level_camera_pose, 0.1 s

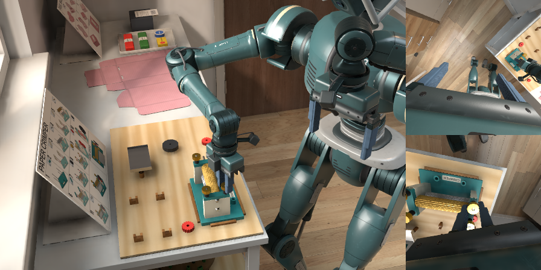R 24 935 1058, 0 100 -1, 56 0 -83, 24. L 239 587 789, 0 100 0, -66 0 75, 110. Base. Camera 1065, -2 58 81, 100 4 0
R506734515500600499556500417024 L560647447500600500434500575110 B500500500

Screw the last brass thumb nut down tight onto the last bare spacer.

R506734515500600500511500401013
